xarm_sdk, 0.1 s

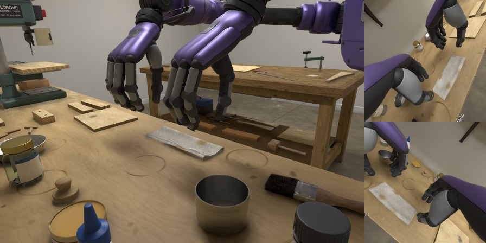R 900 39 1022, -9 1 -100, 58 82 -5, 59, tips 26 39 217, 37 124 219, 7 125 219, -22 126 213, -48 129 191. L 731 205 1023, -6 -3 -100, -96 -26 7, 59, tips 26 -40 218, 37 -124 219, 7 -125 219, -22 -126 213, -48 -129 191. Camera 777 794 1216, 2 -94 -34, -100 0 -4
right.set_servo_cartesian([899.7, 38.9, 1022.0, -177.4, -4.4, 144.6])
right.set_gripper_position(301)
right.move_thumb(25.9, 39.1, 217.3)
right.move_index(36.8, 124.3, 219.0)
right.move_middle(6.8, 125.2, 219.0)
right.move_ring(-21.8, 125.8, 212.7)
right.move_little(-47.8, 129.3, 191.0)
left.set_servo_cartesian([730.7, 205.3, 1022.7, 176.3, -0.7, -74.8])
left.set_gripper_position(299)
left.move_thumb(25.8, -39.5, 217.6)
left.move_index(36.8, -124.4, 219.0)
left.move_middle(7.0, -125.1, 219.2)
left.move_ring(-22.2, -125.7, 212.7)
left.move_little(-48.1, -129.0, 191.0)

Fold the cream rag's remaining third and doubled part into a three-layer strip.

right.set_servo_cartesian([891.3, 9.1, 1051.6, -178.6, -2.6, 144.7])
right.set_gripper_position(304)
right.move_thumb(26.0, 38.4, 217.3)
right.move_index(36.7, 124.6, 219.0)
right.move_middle(6.8, 125.5, 219.0)
right.move_ring(-21.7, 125.6, 212.6)
right.move_little(-47.8, 129.7, 191.0)
left.set_servo_cartesian([700.8, 198.4, 1050.6, 177.6, 0.1, -75.3])
left.set_gripper_position(302)
left.move_thumb(26.0, -38.7, 217.6)
left.move_index(36.8, -124.7, 219.0)
left.move_middle(7.0, -125.4, 219.1)
left.move_ring(-22.1, -126.5, 212.6)
left.move_little(-48.1, -129.1, 191.0)
